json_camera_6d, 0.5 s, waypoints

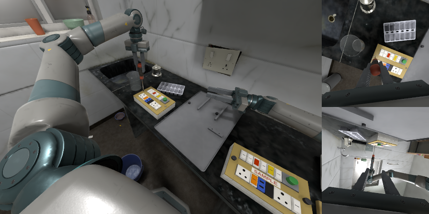R 262 -82 576, -92 -28 28, -40 66 -64, 46. L -131 -243 698, 0 71 71, 96 19 -20, 30. Base. Camera 1388, 0 -71 -71
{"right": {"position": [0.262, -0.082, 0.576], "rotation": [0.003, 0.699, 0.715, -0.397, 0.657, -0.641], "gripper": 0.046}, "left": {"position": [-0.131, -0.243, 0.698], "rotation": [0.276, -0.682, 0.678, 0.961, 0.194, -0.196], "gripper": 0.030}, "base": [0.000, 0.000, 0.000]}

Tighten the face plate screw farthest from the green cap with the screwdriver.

{"right": {"position": [0.262, -0.082, 0.577], "rotation": [0.003, 0.699, 0.715, -0.397, 0.657, -0.641], "gripper": 0.046}, "left": {"position": [-0.132, -0.250, 0.693], "rotation": [-0.005, -0.706, 0.708, 1.000, -0.005, 0.002], "gripper": 0.020}, "base": [0.000, 0.000, 0.000]}
